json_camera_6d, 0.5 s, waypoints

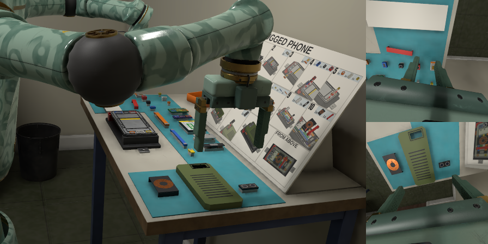R 85 37 809, -9 94 33, 94 -3 35, 110. L -150 -115 1367, -10 94 32, -18 -34 92, 36. Base. Camera 403, 10 -94 -33
{"right": {"position": [0.085, 0.037, 0.809], "rotation": [-0.341, -0.341, 0.876, 0.935, -0.031, 0.352], "gripper": 0.110}, "left": {"position": [-0.150, -0.115, 1.367], "rotation": [-0.979, -0.030, -0.204, -0.183, -0.336, 0.924], "gripper": 0.036}, "base": [0.000, 0.000, 0.000]}

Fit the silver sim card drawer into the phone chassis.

{"right": {"position": [0.085, 0.037, 0.809], "rotation": [-0.341, -0.340, 0.876, 0.935, -0.031, 0.353], "gripper": 0.110}, "left": {"position": [-0.154, -0.112, 1.390], "rotation": [-0.934, 0.035, -0.356, -0.345, -0.342, 0.874], "gripper": 0.036}, "base": [0.000, 0.000, 0.000]}
